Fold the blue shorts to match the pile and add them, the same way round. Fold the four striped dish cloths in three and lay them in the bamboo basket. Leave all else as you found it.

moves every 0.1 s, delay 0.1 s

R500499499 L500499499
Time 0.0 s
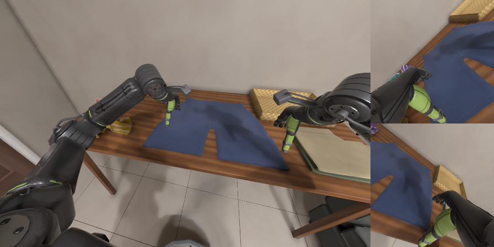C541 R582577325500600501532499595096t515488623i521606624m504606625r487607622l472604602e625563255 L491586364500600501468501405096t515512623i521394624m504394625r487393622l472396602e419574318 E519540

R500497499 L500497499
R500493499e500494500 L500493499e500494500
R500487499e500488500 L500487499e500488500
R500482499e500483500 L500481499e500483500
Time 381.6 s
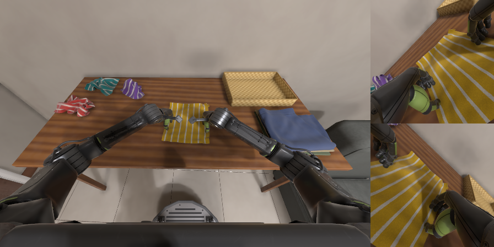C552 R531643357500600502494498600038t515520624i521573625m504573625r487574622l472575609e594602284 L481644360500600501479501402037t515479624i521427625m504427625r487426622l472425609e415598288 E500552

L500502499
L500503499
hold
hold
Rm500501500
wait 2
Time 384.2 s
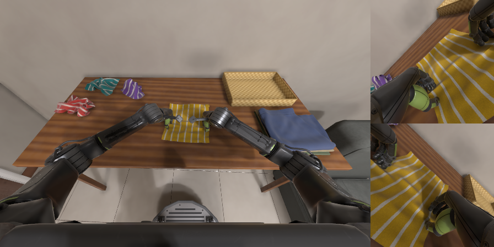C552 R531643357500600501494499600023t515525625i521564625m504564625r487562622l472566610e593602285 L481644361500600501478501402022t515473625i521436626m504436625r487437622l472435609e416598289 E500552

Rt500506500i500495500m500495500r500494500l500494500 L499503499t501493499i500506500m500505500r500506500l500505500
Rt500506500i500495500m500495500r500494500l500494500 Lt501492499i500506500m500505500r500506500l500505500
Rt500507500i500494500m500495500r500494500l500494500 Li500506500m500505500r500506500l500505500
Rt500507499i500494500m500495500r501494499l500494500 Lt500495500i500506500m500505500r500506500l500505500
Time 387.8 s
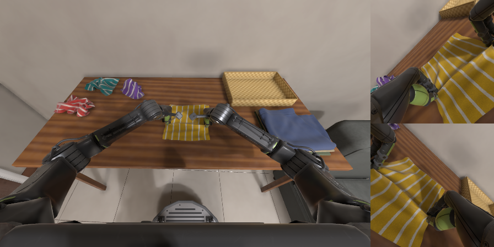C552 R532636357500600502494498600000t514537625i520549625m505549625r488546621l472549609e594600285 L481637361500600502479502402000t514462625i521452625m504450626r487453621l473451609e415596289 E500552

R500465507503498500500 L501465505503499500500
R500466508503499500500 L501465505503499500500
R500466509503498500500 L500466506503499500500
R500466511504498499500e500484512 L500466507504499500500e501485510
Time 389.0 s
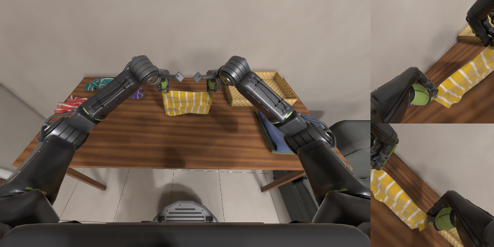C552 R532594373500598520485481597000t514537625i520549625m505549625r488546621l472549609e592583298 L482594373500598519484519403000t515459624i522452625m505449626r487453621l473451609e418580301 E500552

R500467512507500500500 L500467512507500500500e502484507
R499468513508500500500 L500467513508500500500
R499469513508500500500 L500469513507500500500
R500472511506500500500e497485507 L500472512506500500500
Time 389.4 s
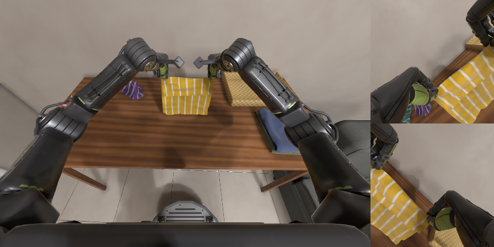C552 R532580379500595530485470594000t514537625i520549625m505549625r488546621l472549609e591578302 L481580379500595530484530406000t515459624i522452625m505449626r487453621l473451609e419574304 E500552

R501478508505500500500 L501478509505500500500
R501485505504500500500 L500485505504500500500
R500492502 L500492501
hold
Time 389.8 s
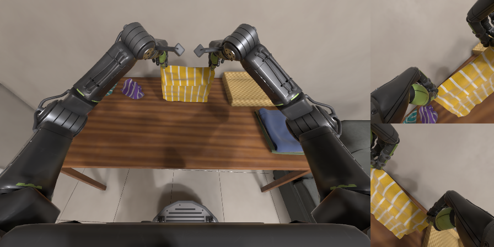C552 R532571383500593537485464592000t514537625i520549625m505549625r488546621l472549609e590573304 L482571384500593537484536408000t515459624i522452625m505449626r487453621l473451609e421570306 E500552

hold
hold
Lm500507496
hold
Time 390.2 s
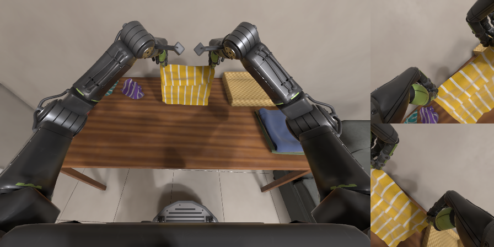C552 R532570384500593537485463592000t514537625i520549625m505549625r488546621l472549609e590573304 L482570384500593537484537408000t515459624i522452625m505449627r487453621l473451609e421570306 E500552

hold
hold
hold
hold
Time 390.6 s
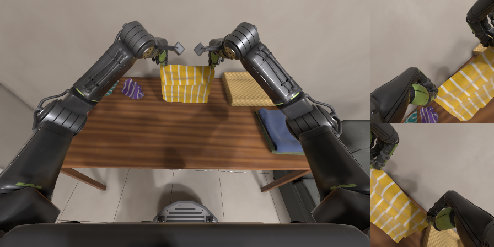C552 R532570384500593537485463592000t514537625i520549625m505549625r488546621l472549609e590573304 L482570384500593537484537408000t514459624i522453625m504449626r487453621l473451609e421570306 E500552

hold
L500499499
hold
hold
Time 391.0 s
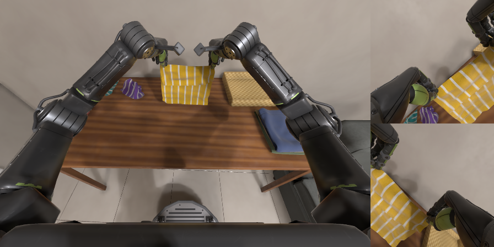C552 R532570384500593537485463592000t514537625i520549625m505549625r488546621l472549609e590573304 L482570384500593537484537408000t514459624i522452625m504449626r487453621l473451609e421570306 E500552

hold
hold
hold
hold
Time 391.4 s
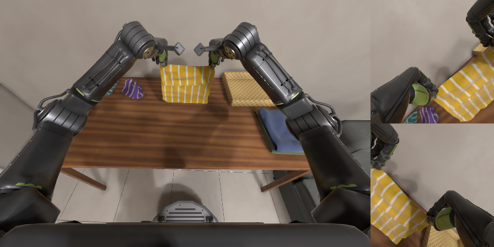C552 R532570384500593537485463592000t514537625i520549625m505549625r488546621l472549609e590573304 L482570384500593537484537408000t514459624i522452625m504449626r487453621l473451609e421570306 E500552

hold
hold
hold
hold
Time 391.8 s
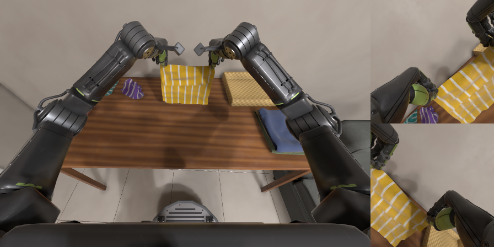C552 R532570384500593537485463592000t514537625i520549625m505549625r488546621l472549609e590573304 L482570384500593537484537408000t514459624i522452625m504449626r487453621l473451609e421570306 E500552

hold
hold
hold
hold
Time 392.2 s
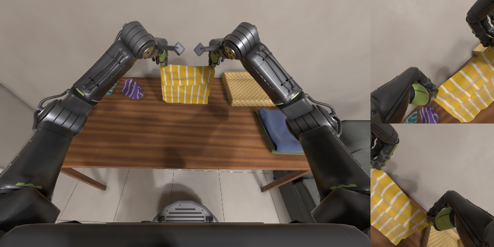C552 R532570384500593537485463592000t514537625i520549625m505549625r488546621l472549609e590573304 L482570384500593537484537408000t514459624i522452625m504449626r487453621l473451609e421570306 E500552

hold
B501496500
B502489500
B504481500
B506473500
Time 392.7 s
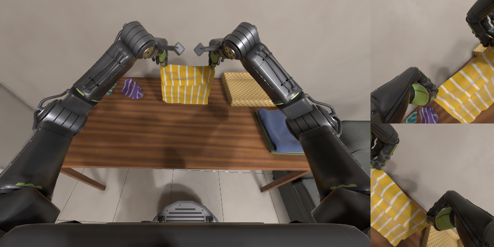C552 R532570384500593537484463592000t514537625i520549625m505549625r488546621l472549609e591573304 L482570384500593537484537408000t514459624i522452625m504449626r487453621l473451609e422570306 E500552

B508465500
B510457500
B511451499
B512446499
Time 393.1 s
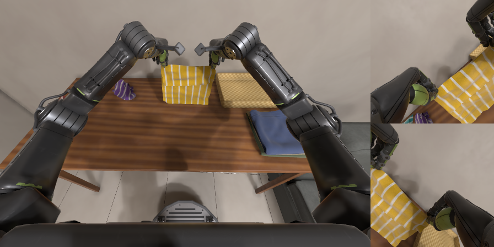C552 R532570384500593537485463592000t514537625i520549625m505549625r488546621l472549609e591573304 L482570384500593537484537408000t514459624i522452625m504449626r487453621l473451609e422570306 E500552

B513441500
R500498498500500500500 B514438500
B514436499
B514434499
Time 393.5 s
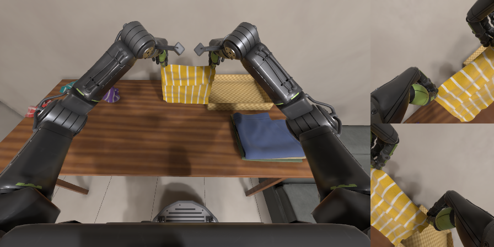C552 R532570384500593537485463592000t514537625i520549625m505549625r488546621l472549609e590573304 L482570384500593537484537408000t514459624i522452625m504449626r487453621l473451609e421570306 E500552

B515434500
B515434500
B514437499
B513439500
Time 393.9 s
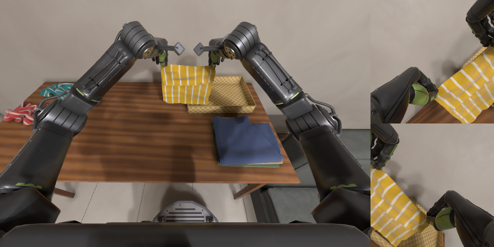C552 R532570384500593537485463592000t514537625i520549625m505549625r488546621l472549609e589573304 L482570384500593537484537408000t514459624i522452625m504449626r487453621l473451609e420570306 E500552

B512444500
B511449500
B510455499
B509461500
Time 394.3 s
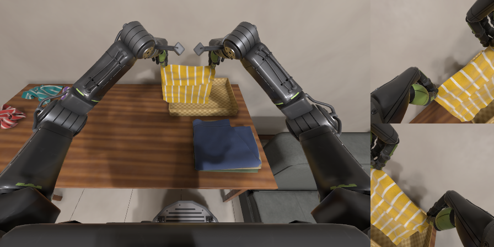C552 R531570383500593537485463592000t514537625i520549625m505549625r488546621l472549609e589572304 L481570384499593537484536408000t514459624i522452625m504449626r487453621l473451609e420570306 E500552

B507469500
B505477500
B503485500
B502493500
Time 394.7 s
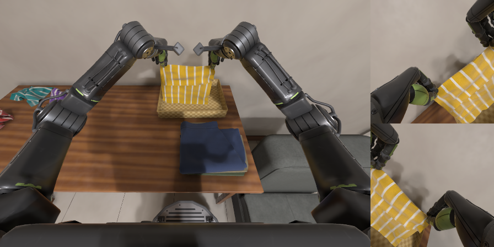C552 R531570383500593537485463592000t514537625i520549625m505549625r488546621l472549609e588572304 L481570384499593537484536408000t514459624i522452625m504449626r487453621l473451609e419570305 E500552

hold
R498499499
hold
hold
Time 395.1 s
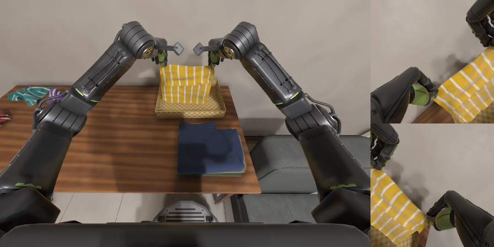C552 R531570383500593537484463592000t514537625i520549625m505549625r488546621l472549609e590572304 L481570384500593537484536408000t514459624i522452625m504449626r487453621l473451609e420570306 E500552

hold
hold
hold
hold
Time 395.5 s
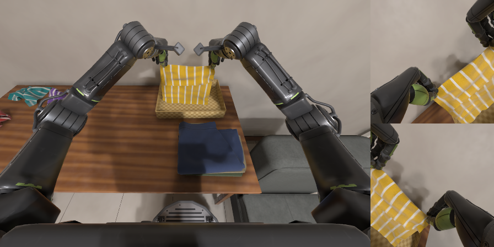C552 R532570383500593537485463592000t514537625i520549625m505549625r488546621l472549609e589573304 L482570384500593537484536408000t514459624i522452625m504449626r487453621l473451609e420570306 E500552

hold
hold
hold
hold
